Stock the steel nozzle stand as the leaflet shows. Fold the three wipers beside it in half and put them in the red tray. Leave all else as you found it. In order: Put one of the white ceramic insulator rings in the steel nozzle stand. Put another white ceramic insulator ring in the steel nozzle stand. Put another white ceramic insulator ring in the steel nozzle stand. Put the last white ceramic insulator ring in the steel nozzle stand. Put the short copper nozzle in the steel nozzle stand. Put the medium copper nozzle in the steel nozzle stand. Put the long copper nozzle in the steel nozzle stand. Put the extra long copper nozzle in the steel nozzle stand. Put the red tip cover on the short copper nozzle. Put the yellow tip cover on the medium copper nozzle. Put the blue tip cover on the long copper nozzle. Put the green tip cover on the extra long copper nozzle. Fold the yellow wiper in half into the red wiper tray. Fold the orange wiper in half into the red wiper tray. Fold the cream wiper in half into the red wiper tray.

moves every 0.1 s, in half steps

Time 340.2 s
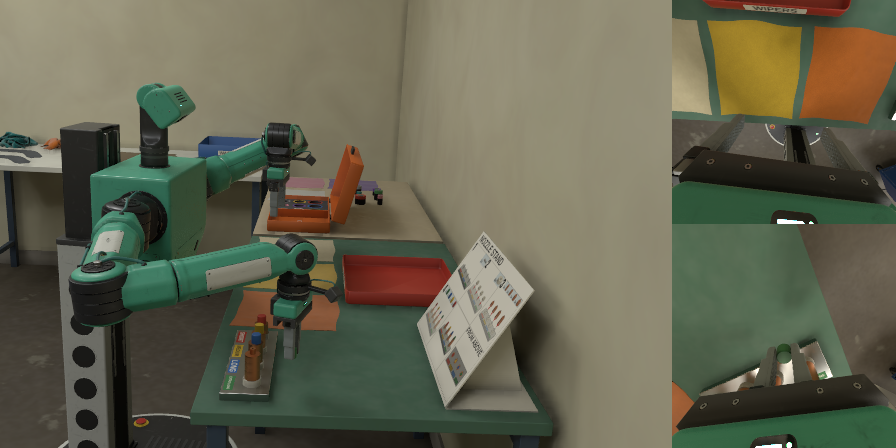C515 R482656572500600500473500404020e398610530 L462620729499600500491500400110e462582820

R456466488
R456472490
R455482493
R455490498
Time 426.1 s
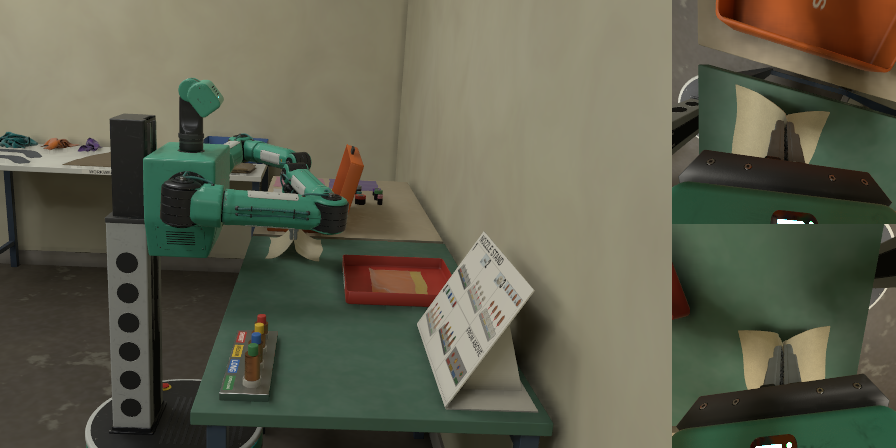C515 R469658795500600500401500488002e498614705 L470659848500600499599500511002e409606917

R497460499 L497458499
R497458499 L499458498e503486498
R499460498e501462502 L498460497e504490500
R499460498e499448498 L499460498e503488498
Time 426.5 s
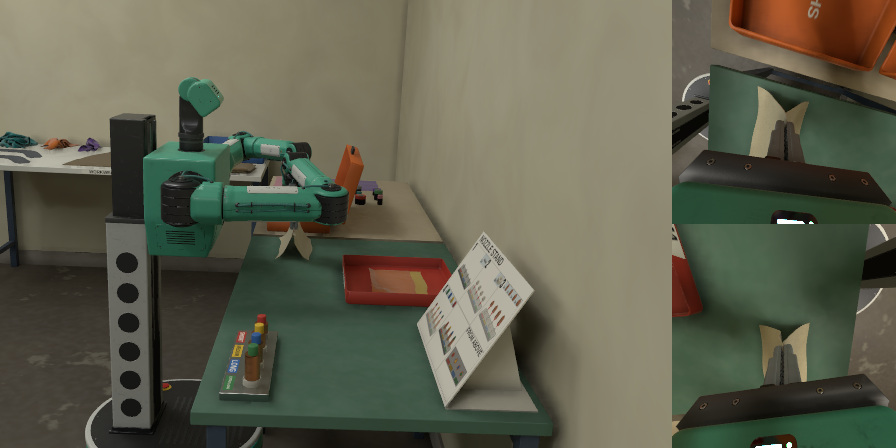C515 R470649795500600500401500488002e498607706 L470650848500600499599500511002e409604917

R496462497e498458501 L497462499
R496462497 L497462499
R499466498 L498466497
R499468498 L498468497
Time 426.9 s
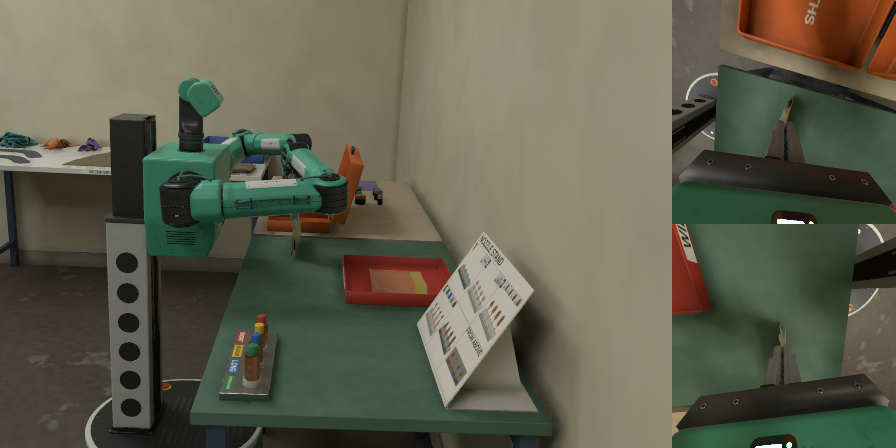C515 R469642795499600500401499488002e498600706 L470643848500600499599500511002e410601917

R499470498 L499472498
R497472499 L497472499
R499476498e497476499 L496476497
R498480497e496472497 L499480498
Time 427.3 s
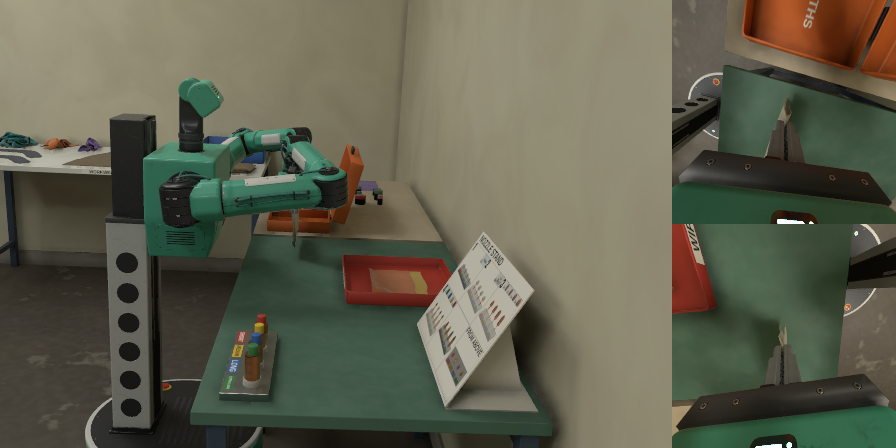C515 R469637795499600500401499488002e497596706 L470638848500600499599500511002e410600917

R498488497 L499488498
hold
hold
hold
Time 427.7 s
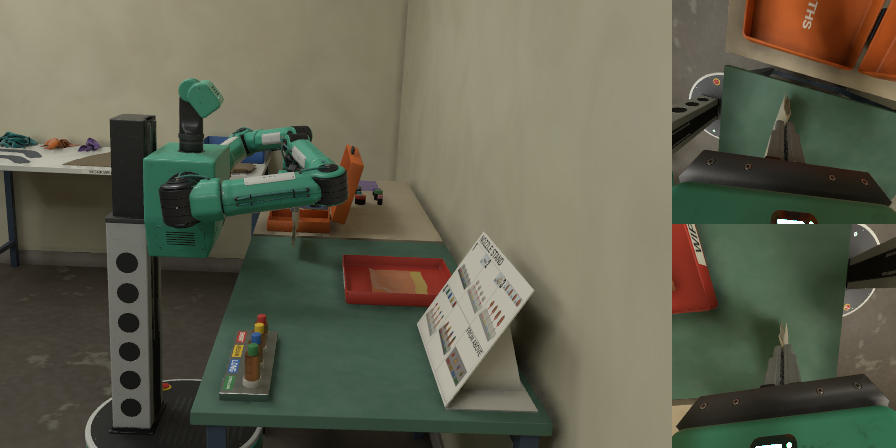C515 R470636795499600500401499488002e497594706 L470637848500600499599500511002e411600917

hold
hold
hold
hold
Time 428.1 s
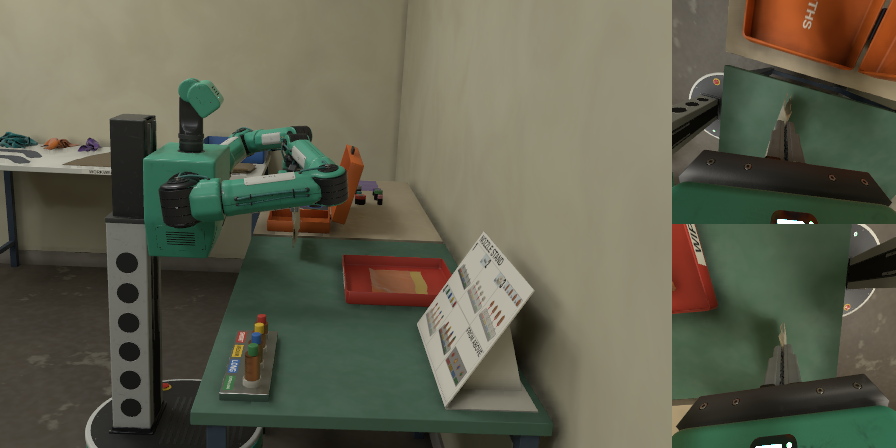C515 R469636795499600500401499488002e497594706 L470637848500600499599500511002e411600917

hold
hold
hold
hold
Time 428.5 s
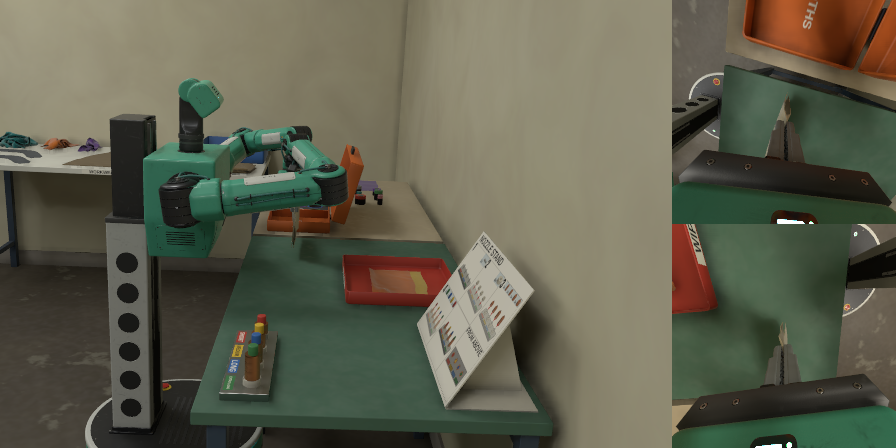C515 R469636795499600500401499488002e497594706 L470637848500600499599500511002e411600917

hold
hold
R505492493501500497500 L506490490502500499500
R515486485 L514484483
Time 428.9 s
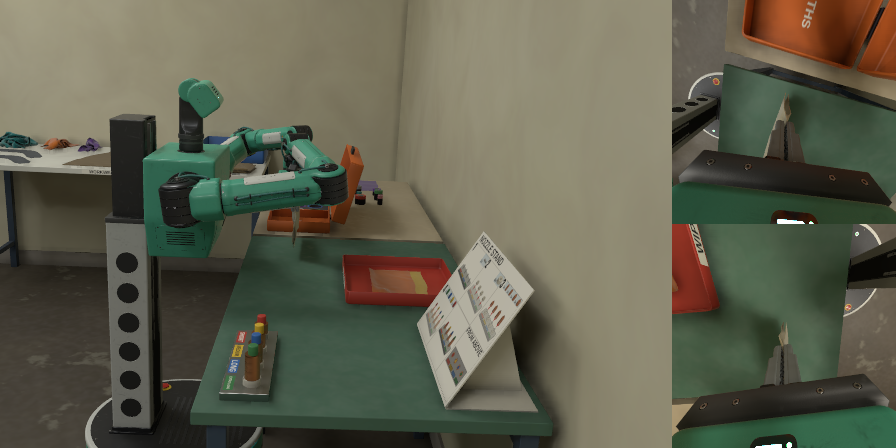C515 R470635794501600500401500488002e497593705 L471636847500600500599500511002e412599916

R521482479 L519480480
R522482478 L521480479
R522480478499500498500e497470474 L522480478499500498500
R523482476e494456469 L524482477500500496500
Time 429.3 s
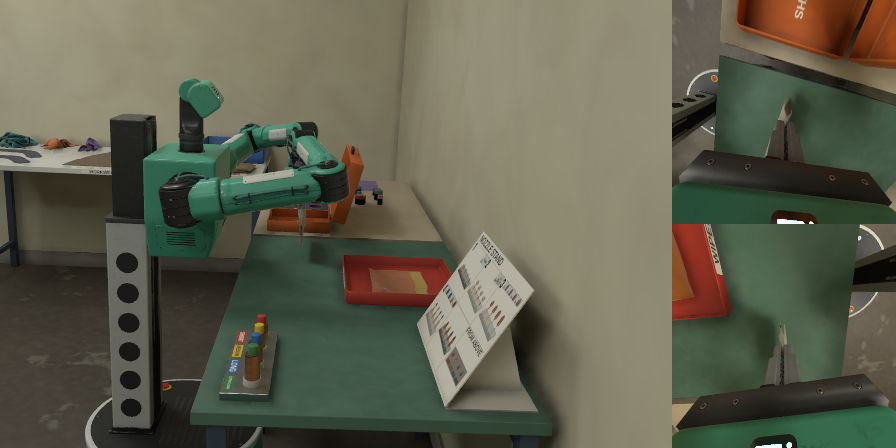C515 R476631790501600500401501488002e497590700 L476632843501600500599499511002e419595915

R524482473501500497500e497472465 L525482475
R527486471e499490466 L527484471
R533488468501500497500e500498468 L533486468499500498500
R534490467 L534490467501500497500
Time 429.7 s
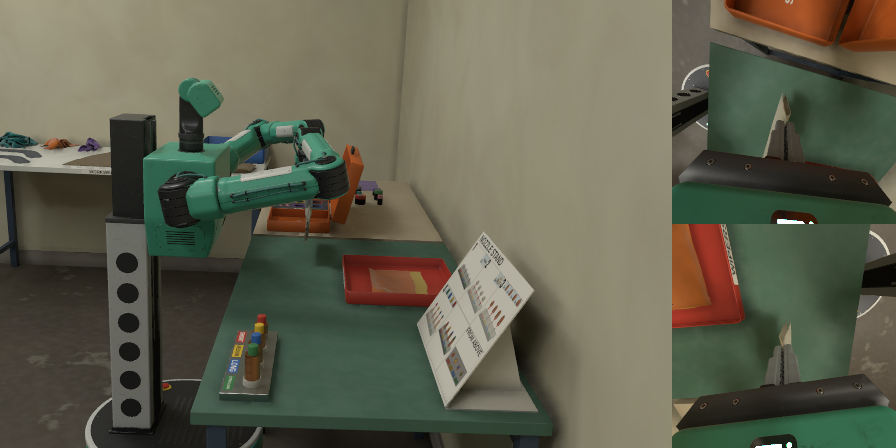C515 R483629783503600500401503488002e496586692 L483629837503600500599498511002e428590911

R534494467501500497500 L534492467501500497500
R537496463500500496500 L535494464500500496500
R538498461 L538496461
R539498462 L538498461
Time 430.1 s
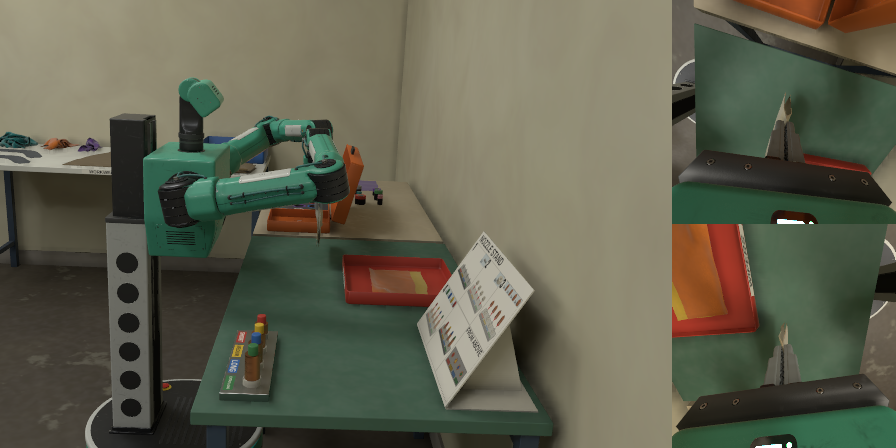C515 R490628777504600500401504488002e496587684 L490628830504600500599496511002e438586907

R542498460501500497500 L541498459500500496500
R541498459500500496500 L543498458e545480470
R540498457 L541498459e547478465
R545496457 L543498458500500496500
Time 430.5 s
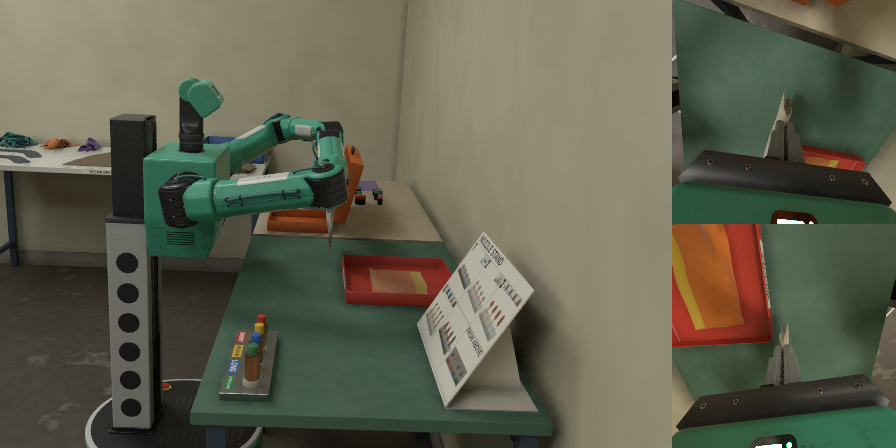C515 R501628767506600500401506488002e495588675 L501628820506600500599494511002e448582900

R546498456501500497500 L545498457
R545500457500500496500 L546498456
R545498457500500496500 L545496454500500496500
R546498456500500496500 L545498454
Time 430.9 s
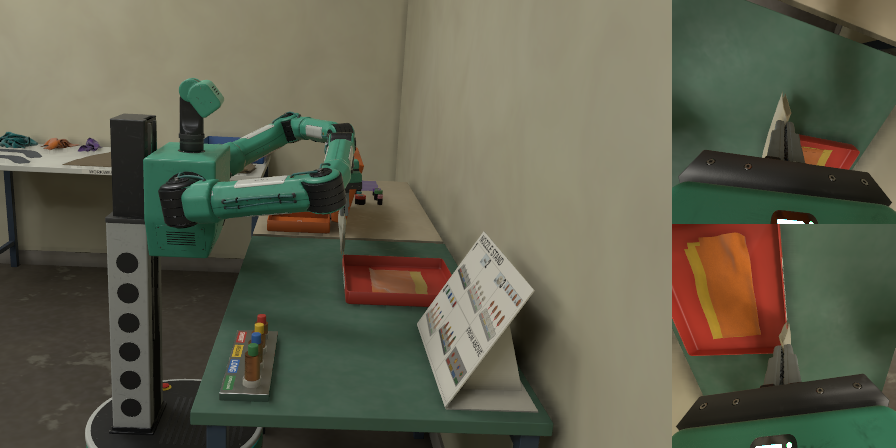C515 R512628758509600500401509488002e493589667 L512628811509600500599491511002e458579891

R547498453 L545498454500500496500
R547498453501500497500 L547498453500500496500
R546498456500502496500 L545496454500500496500e540488452
R546498456500502496500 L546496456500500496500
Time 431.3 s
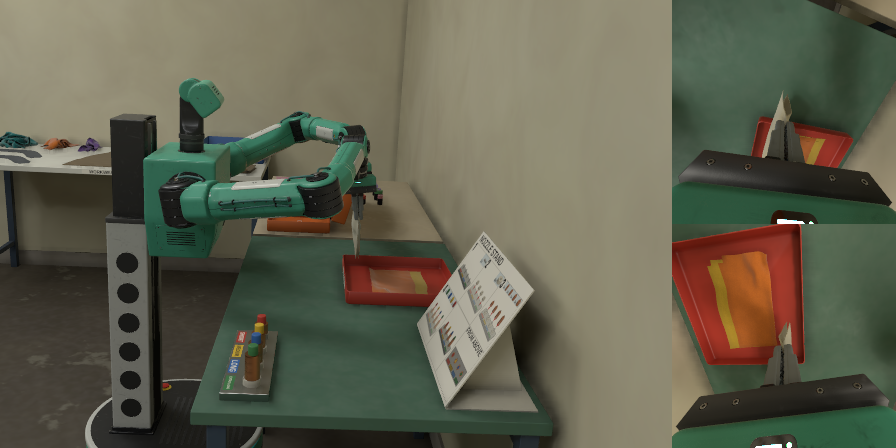C515 R522628748511599500401511489002e491591660 L522628801511599500599489511002e467577882

R545498454500500496500 L546496456
R548496455 L546500456500500496500
R546498456501500497500 L546500456
R545498457500500496500 L546498456500500496500
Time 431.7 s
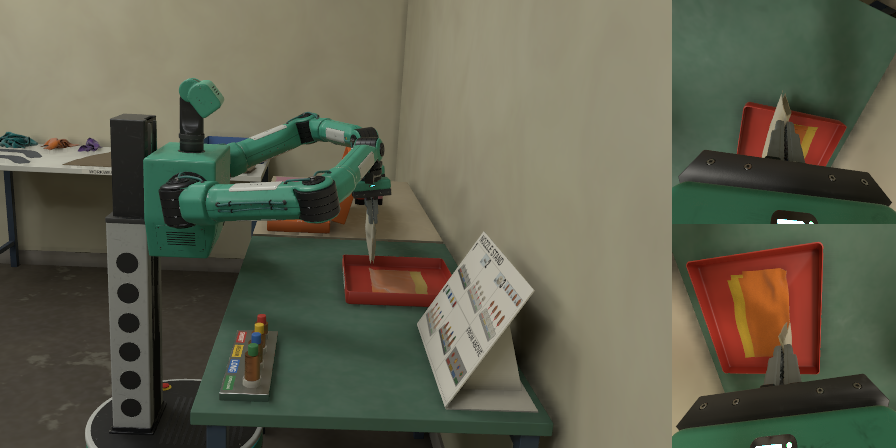C515 R533628738513599500401513488002e489592654 L533629792513599500599487511002e475576871

R545498457500500496500 L545496457
R544496459500500496500 L543496458500500496500
R542498460 L541498459500500496500
R542498460501500497500 L539498460500500496500
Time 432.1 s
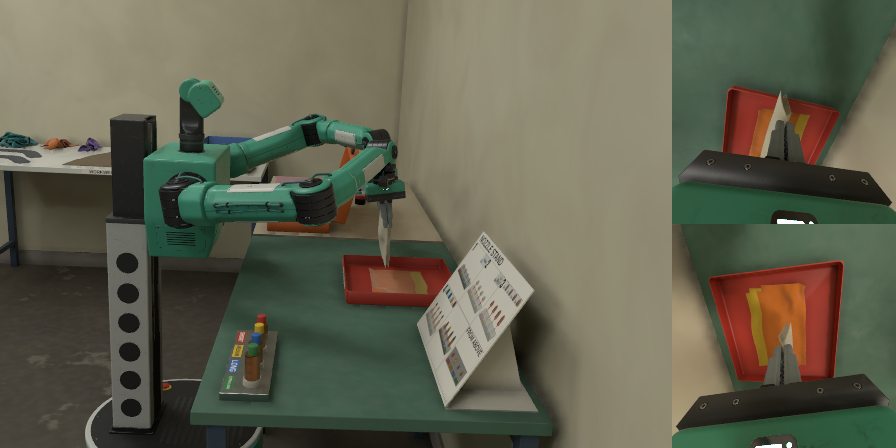C515 R543628729515599500402515488002e488593650 L543628782515599500598485511002e481577860

R540498461501500497500 L540498461
R539498462500500496500 L540498464500500496500
R540498464500500496500 L540498464
R538496465 L538498465
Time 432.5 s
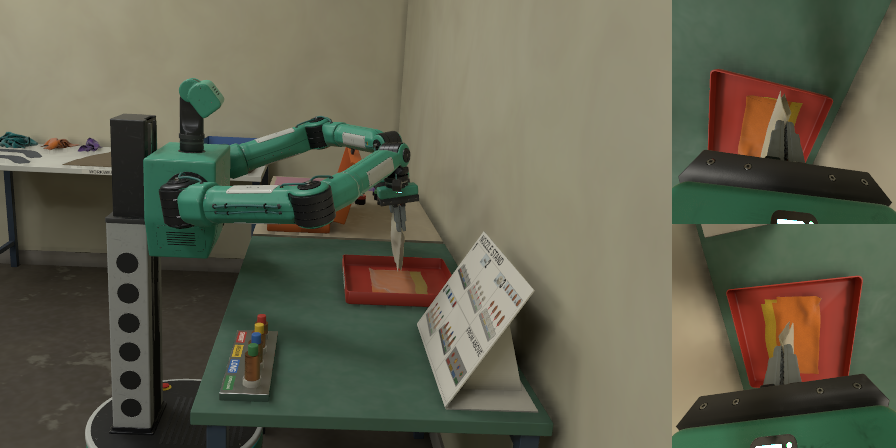C515 R552628721517599500402517488002e487594648 L552628774517599500598483512002e486577850

R537498468501500497500 L536498466498500497500e517502449
R534500470500500496500 L534500470
R534504474 L533502473500500496500
R534506479 L533508477
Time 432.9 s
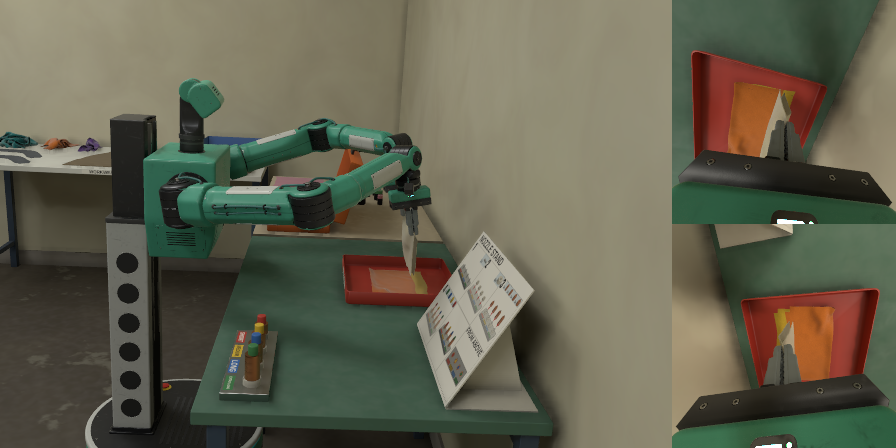C515 R561629715518598500402518488002e487594647 L560629767519598500598481512002e489578840

R531512482501500497500 L532514484
R530516488 L528518489501500497500
R526518493498500497500 L526518493
R521518497 L523518496
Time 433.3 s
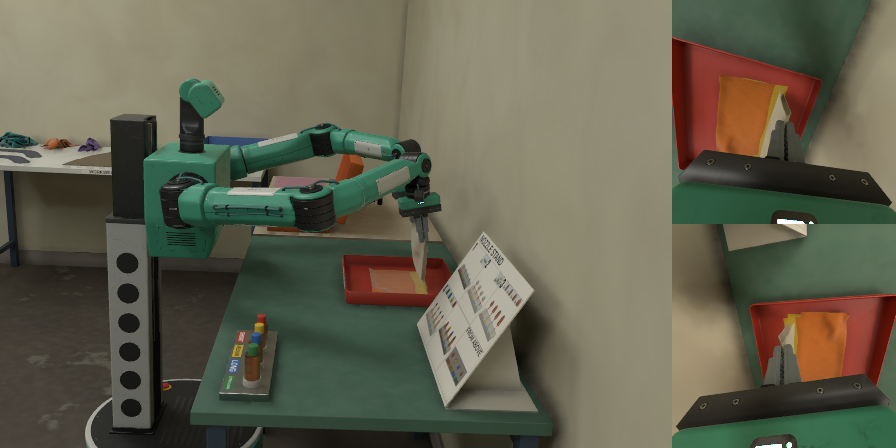C515 R567633712520598500403520488002e488596649 L567633765520598501597481511002e491581833

R520518498501500497500 L520520498498500497500
R516516500 L516518500
R510510501 L508508502
R501500502499500498500
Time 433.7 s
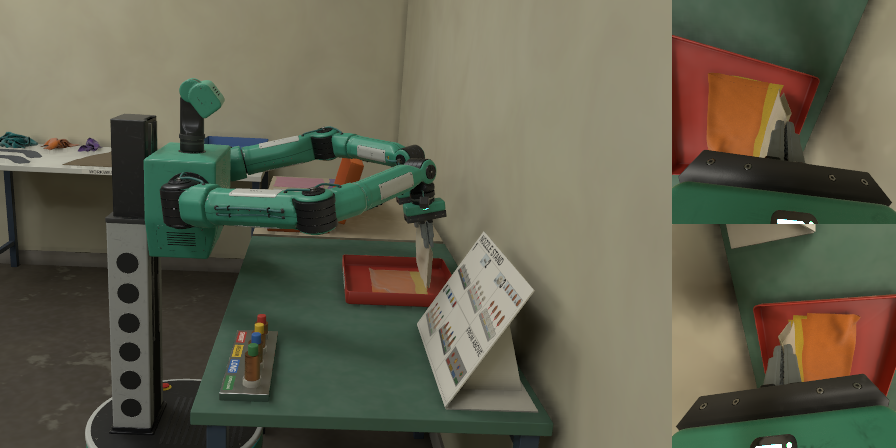C515 R571637712521598501403520488002e489598650 L570637765521598500597479512002e492583831

L497498502
R497496502
hold
hold
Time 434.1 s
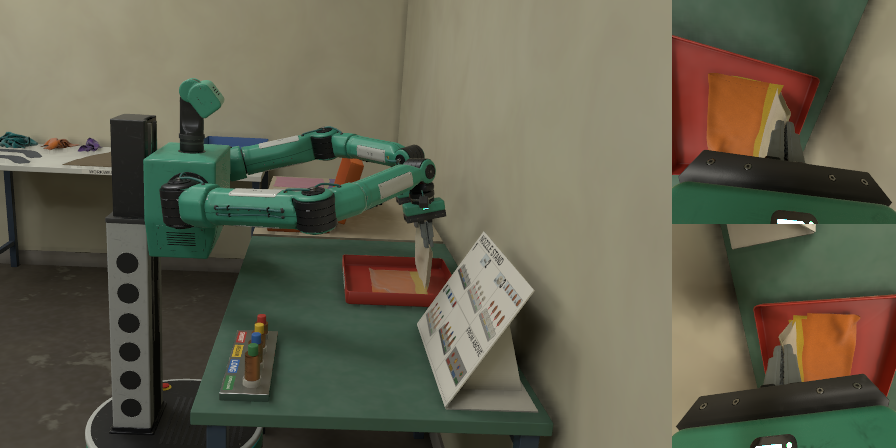C515 R570636712521598500403521488002e489598650 L570637765521598500597479512002e492584831

R499498503
R498498505 L497498504
hold
hold
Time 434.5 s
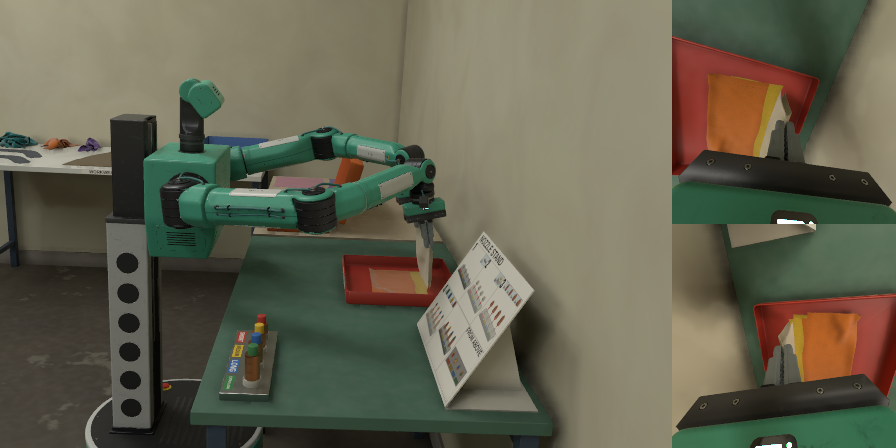C515 R571636712521598500403521488002e489598651 L570637765521598500597479512002e492584832

hold
hold
hold
hold
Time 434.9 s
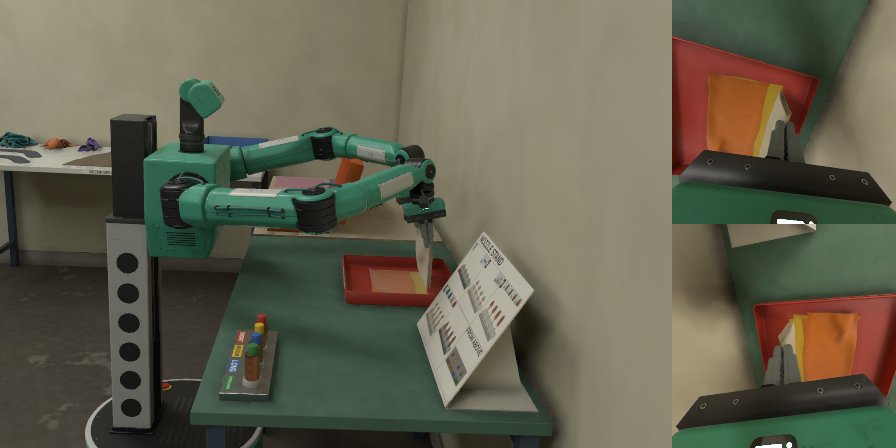C515 R571636712521598500403521488002e489598651 L570637765521598500597479512002e492584832

hold
hold
hold
hold
hold
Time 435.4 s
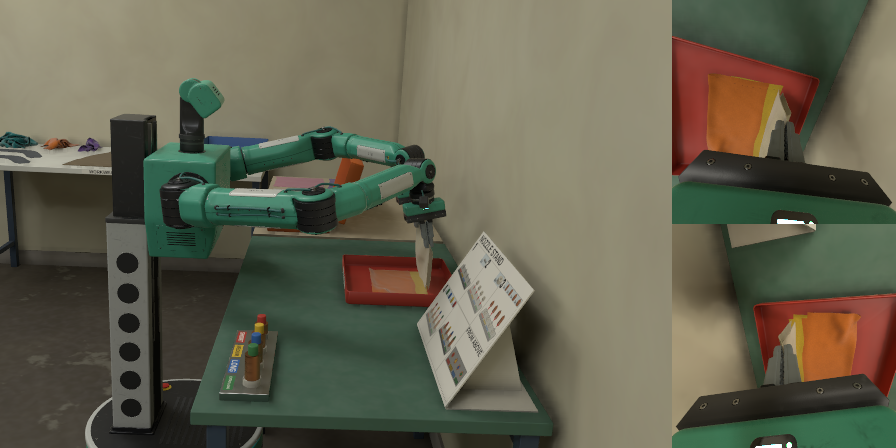C515 R571636712521598500403521488002e489598651 L570637765521598500597479512002e492584832

hold
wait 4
R492502502e501496502 L492502502
R487506501 L487506501501500497500
R484508500501500497500 L485510502
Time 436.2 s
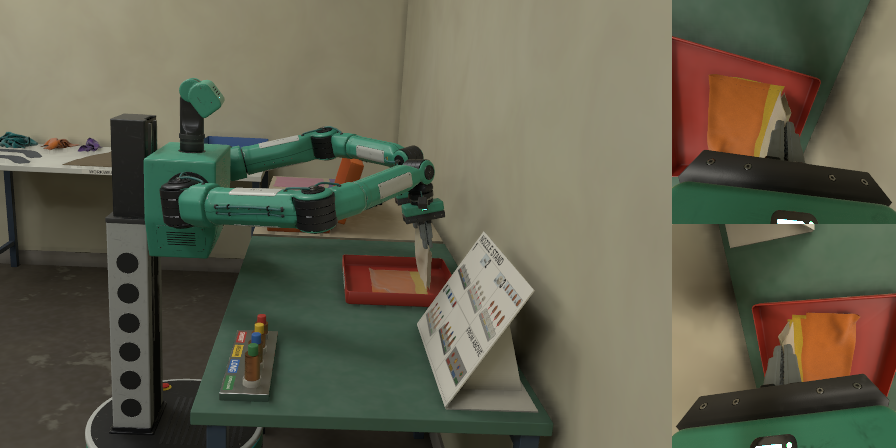C515 R570637712521598500403521488002e488597650 L569638765521598500597479511002e492583833

R482510501 L483510503
R482512501501500497500 L482512501499500498500
R480512502 L479512500500500496500
R479514500501500497500 L479514503
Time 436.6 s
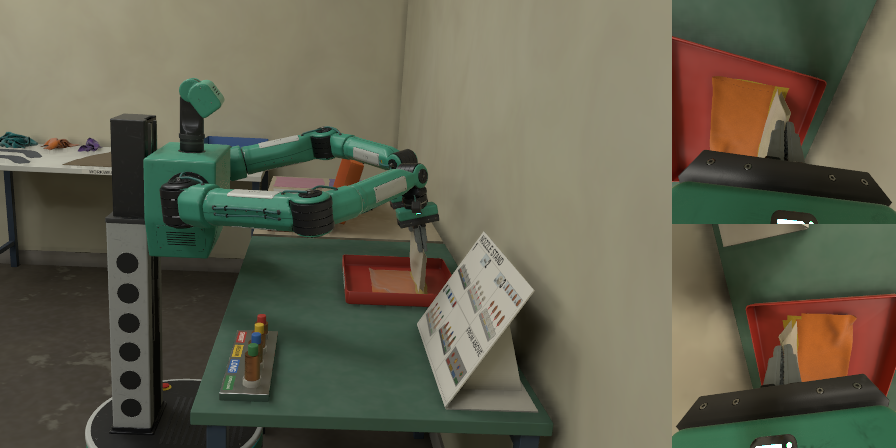C515 R566640712523597501403523488002e487599646 L565641765523597500597477511002e492584836

R478514501500500496500 L478514501501500497500
R475516500 L477514499501500497500
R475514500499500498500 L475514500500500496500
R473514501500500496500 L473514501
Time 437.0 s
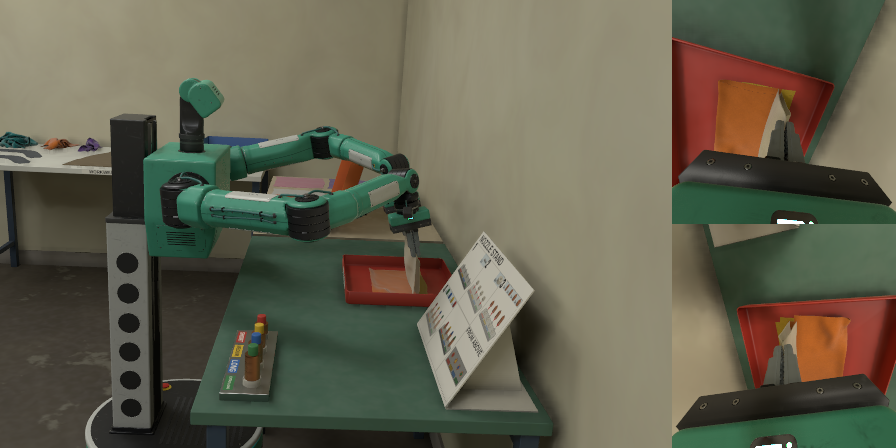C515 R561644712525597500404525488002e484601642 L561644765526597500596474511002e491584840

R471514502 L471516502500500496500
R470516500500500496500 L471516502
R470518500 L470518500500500496500
R470520500500500496500 L470518500500500496500
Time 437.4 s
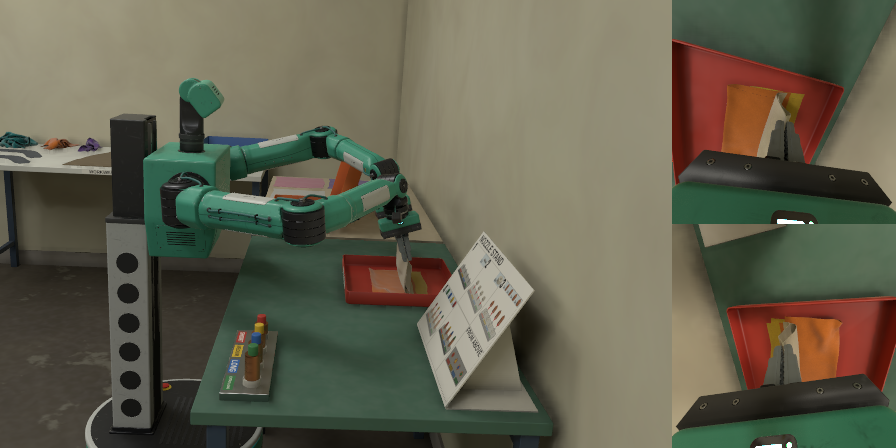C515 R556647712528596500405528488002e482603638 L555648765529596500595472511002e490584844

R470520500 L470520500500500496500
R470520500500500496500 L471520502
R472520499500500496500 L471520502500500496500
R470522500500500496500 L472520499
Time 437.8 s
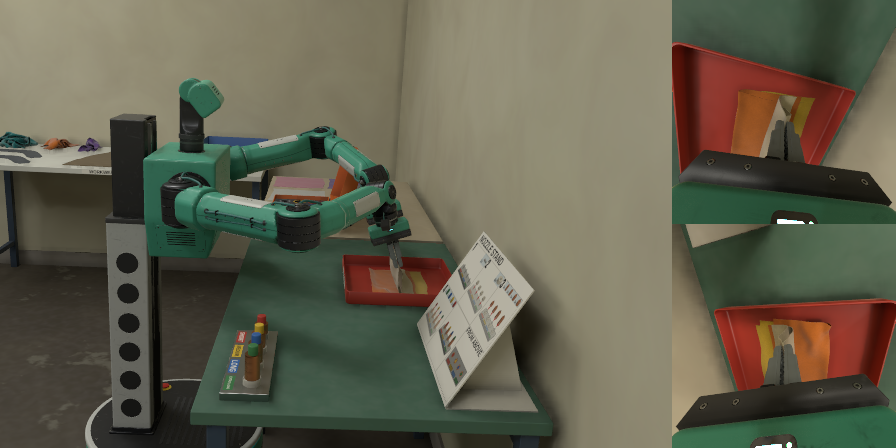C515 R550652712532595500406531488002e479605634 L549653765531595500594469511002e490585847

R470522500500500496500 L470522500500500496500
R470522500 L471522502500498496500
R473520501501500497500 L473522501500500496500e499502503
R473520501500500496500 L475520500500500496500
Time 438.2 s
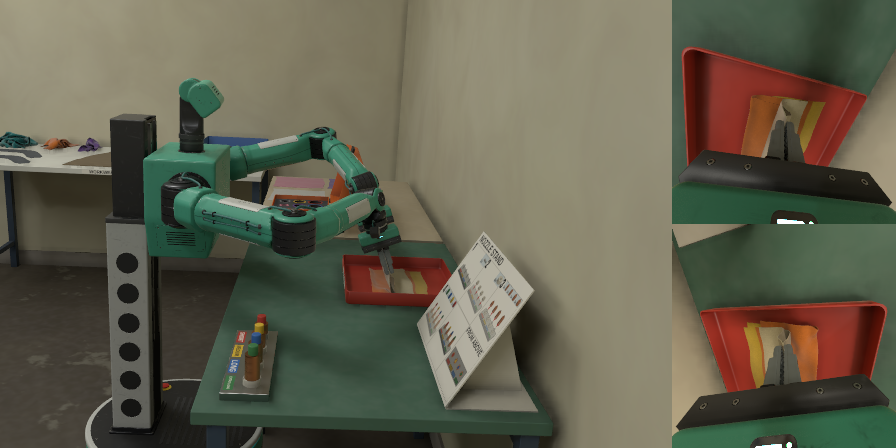C515 R544657712534594501407534488002e477608631 L543658765534594500593466512002e489586849

R475522500500500496500 L473520501500500496500
R473520501500500496500 L473520501500500496500
R476520502500500496500 L475520500
R478520501500500496500 L478520501501500497500
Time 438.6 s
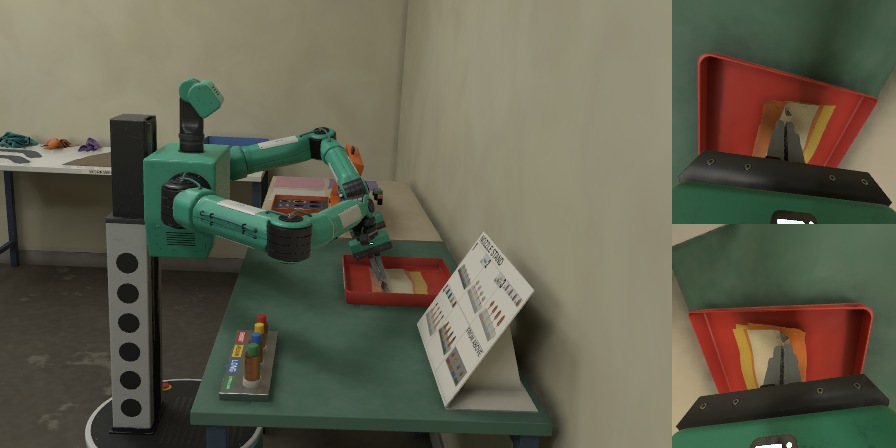C515 R539662712537593500408537488002e475610628 L538663765537593500592463512002e489587850

R479520500 L480520502500500496500
R479518500501500497500 L479518500500500496500
R480518502501500497500 L482518501
R482516501500500496500 L482518501501500497500
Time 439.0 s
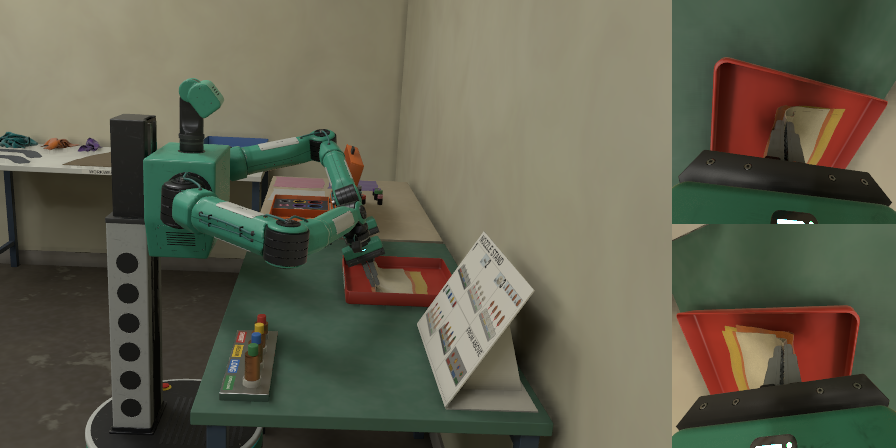C515 R535667712539592501409539488002e473613626 L534667765539592500591461511002e489589850

R484516500 L483518503500500496500
R484514500501500497500 L485516502
R485512502501500497500 L487512501501500497500
R488512502 L488510500
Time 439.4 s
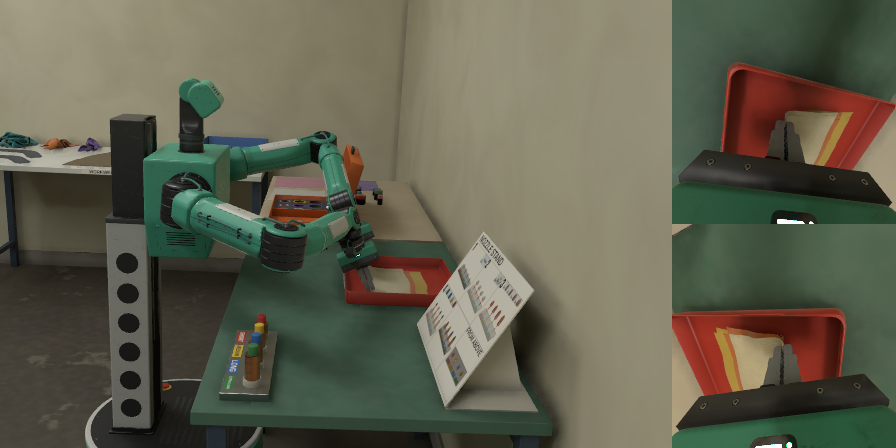C515 R532671712541591501410541489002e472615625 L531671765541591500590459511002e489590850

R489510501499500498500 L488510500499500498500
R492506502499500498500 L492506502499500498500
hold
R498498501
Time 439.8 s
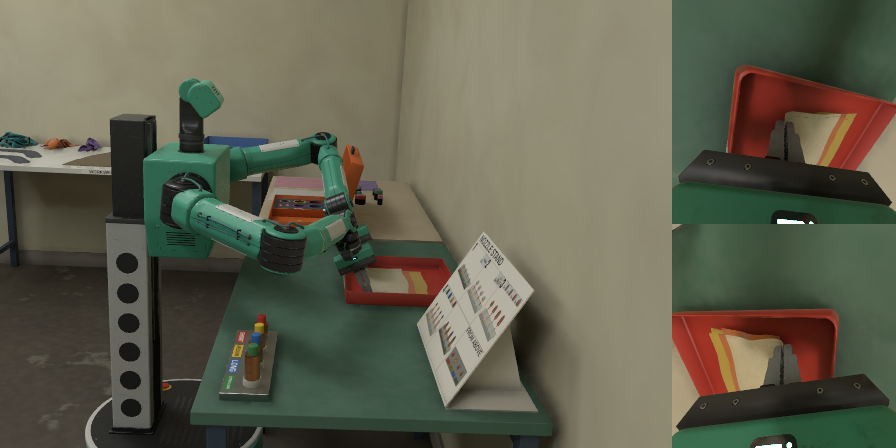C515 R530672712542591501410542488002e471616625 L530673765542591500590458511002e490591850

hold
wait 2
R498496501500500500522 L498498501500500500522
L498496501
hold
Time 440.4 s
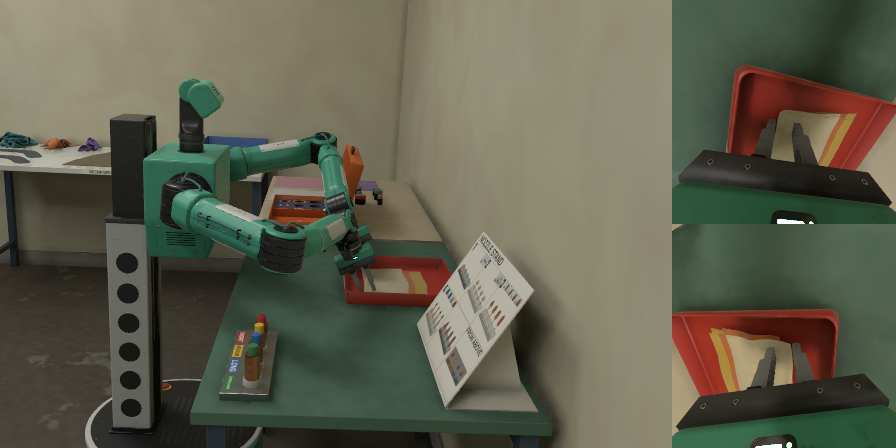C515 R530672712542591501410542489024e471616625 L530673765542591500590458511024e490591850

hold
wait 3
R494492501 L494492501
R487484501 L487486501
R482478501e498486497 L482480501
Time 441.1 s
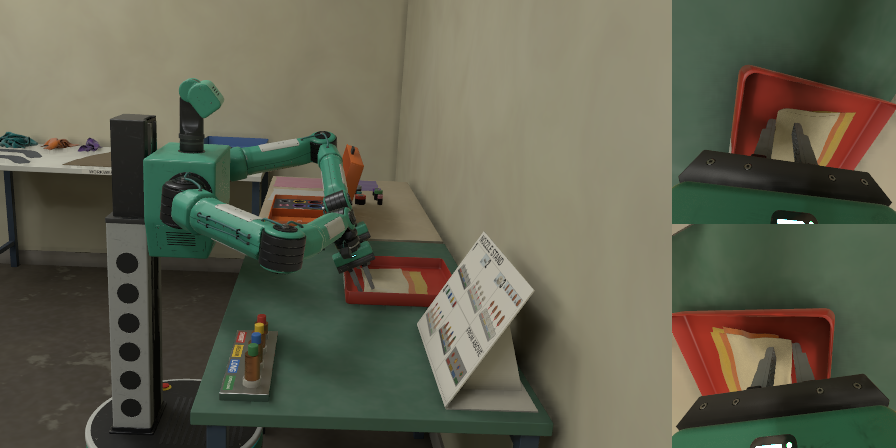C515 R529670712542591501410542488024e471615624 L528671765542591500590458511024e489590851

R482476501500500500503 L482476501500500500503
R482474501499500503500 L482472501499500503500
R482472501498500505503 L482472501501500506503
R482468501500500509500 L480470502500500509500
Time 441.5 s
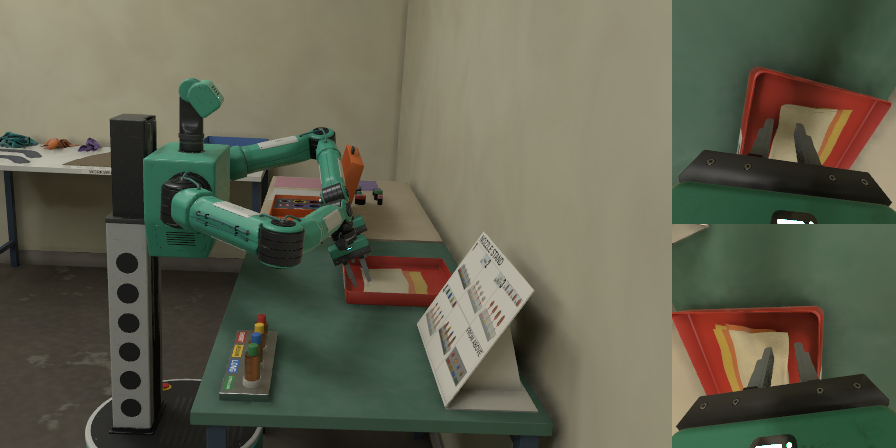C515 R525665712540592500409539488030e471612623 L525665765539592501591461511030e488587852

R480466502500500512504 L479468500500500512504
R479468500500500512500 L479468500500500512500e495484503
R482470501500500512503 L482470501500500512503e495484503
R484470500499500510500 L482470501499500510500e495486503
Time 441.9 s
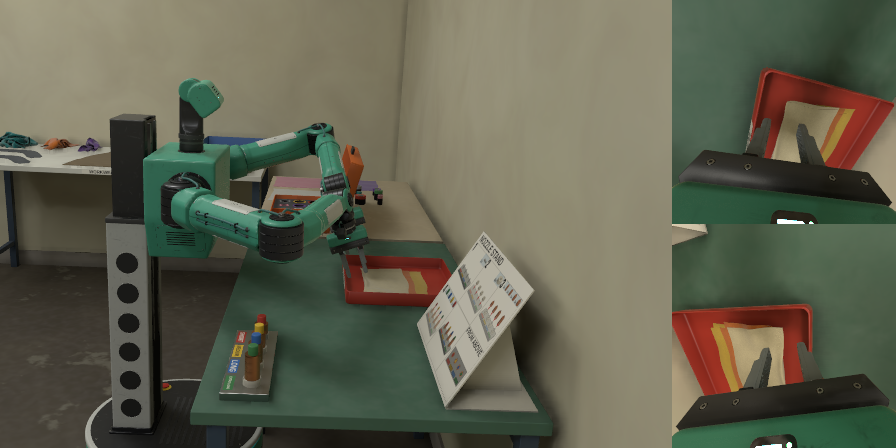C515 R521658712531595500406531488037e471608623 L521658764531595500594469512037e487583853

R485472502500500509500 L484474500500500509500
R486478503500500509500 L487478501500500509500
R489482501499500507500 L489482501499500507500
L494488501
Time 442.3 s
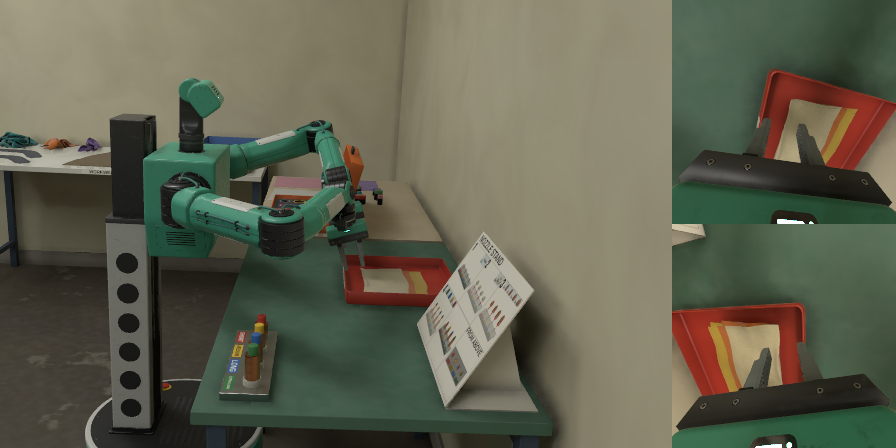C515 R519654712526597500404526488037e471606624 L518654764526597500596474512037e486581853

R497496502500500500503 L497496502500500500503
hold
R497498499
hold
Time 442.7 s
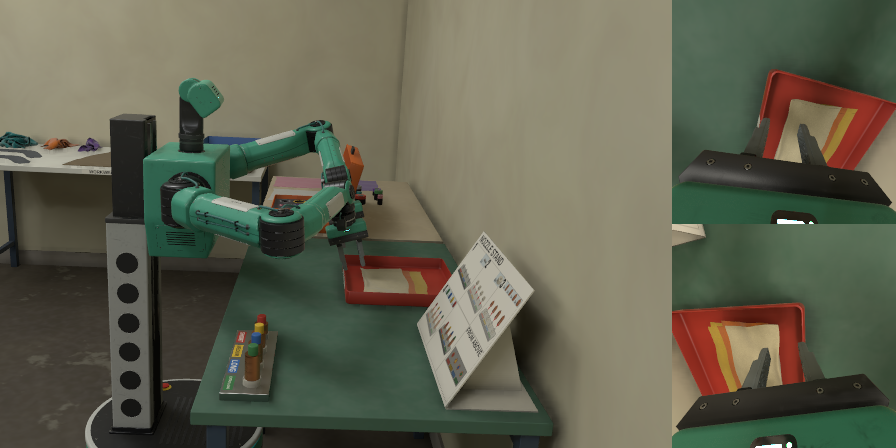C515 R519654712526597501404526488040e471606624 L518654764526597500596474512040e486581853

hold
hold
R492490502 L492488502500500500503
R483480503499500503506 L483480503501500502506
R478472501 L478474501
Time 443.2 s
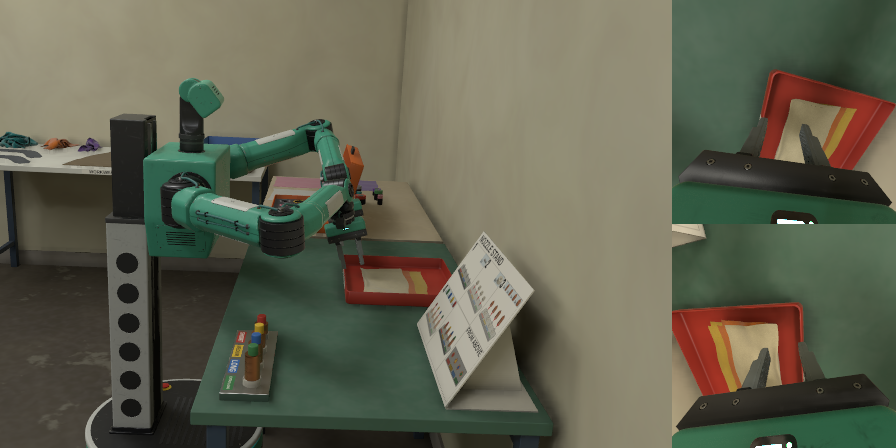C515 R518652712525597500404525488047e471605624 L517652765526597500596475512046e486580854

R475470500501500502505 L473470501499500503505
R472468499501500502500 L471466502499500503500
R467466498499500503505 L467466502499500503506
R461466496 L462468505
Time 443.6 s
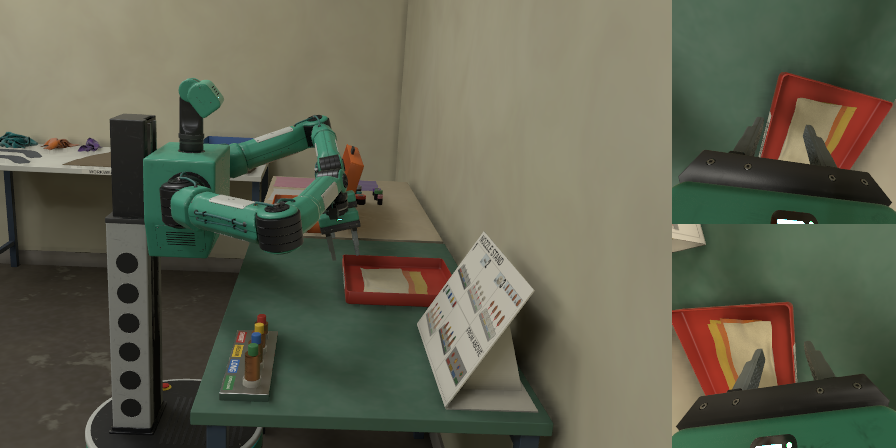C515 R512645711524597501404524488057e469602622 L511646765524597500596476512057e484576855

R458466494499500503506 L457468508500500504505
R456470490500500504500e484480488 L454470512
R452474488500500504505 L452474513500500504506
R452476488499500503500 L451476514e486480512
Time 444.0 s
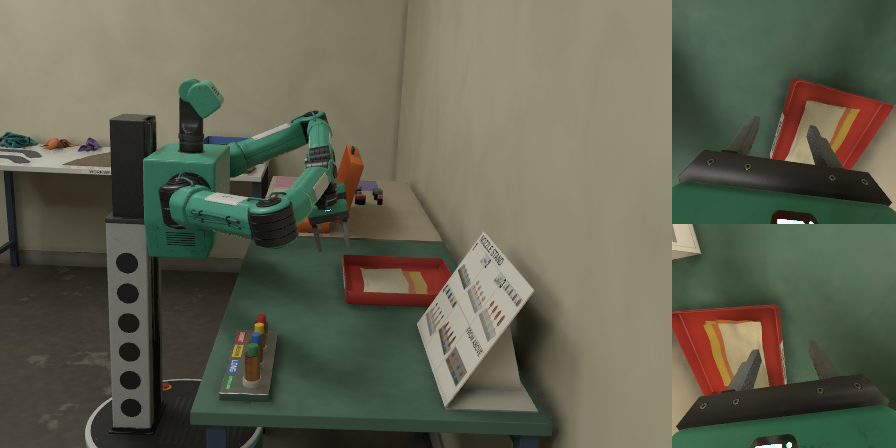C515 R502639709521598501403521488068e465598619 L502640767521598500597479512068e481573858

R454478487499500503505 L453478515501500502505
R454478487500500504500 L455480514500500504500
R456480488500500504504 L458480514500500504504
R462482489 L461480513
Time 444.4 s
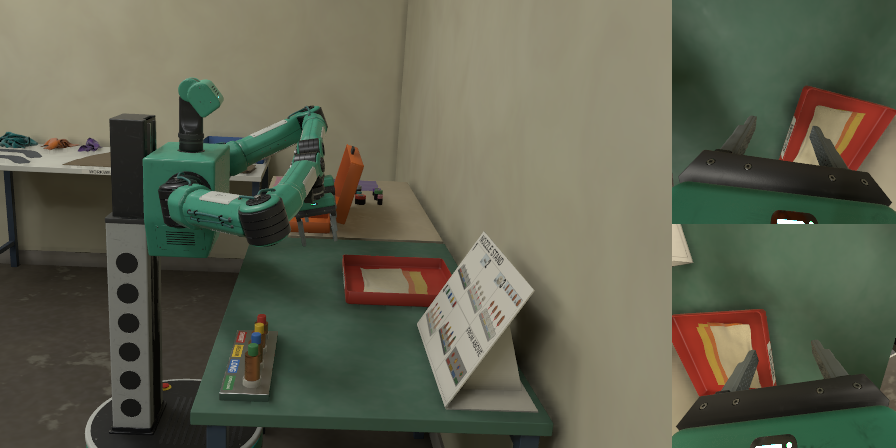C515 R493635706519598501403519488077e461596616 L492635769519598500598481512077e478569861

R465482490499500503503 L463484512501500502500
R468484493 L469486510
R474488494499500503500 L474488507499500503500
R485494497 L484492504
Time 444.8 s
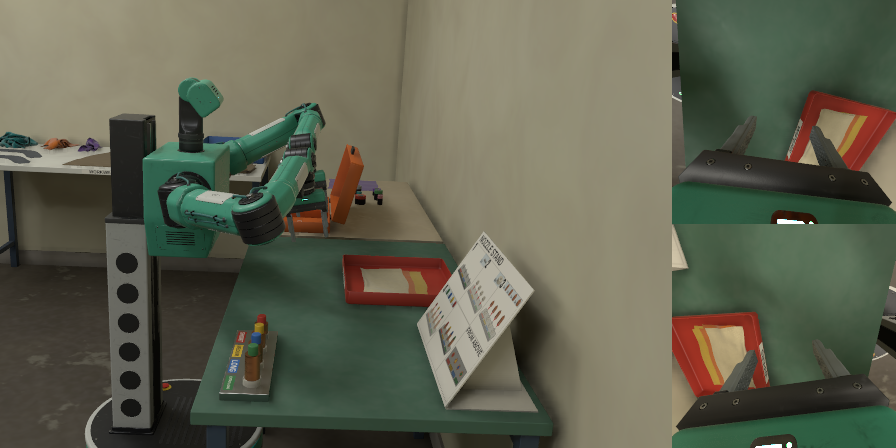C515 R486632704518598501402518488080e458595614 L486632771518598500598482512077e476567863

L495498503500500500503
R498498501
hold
hold
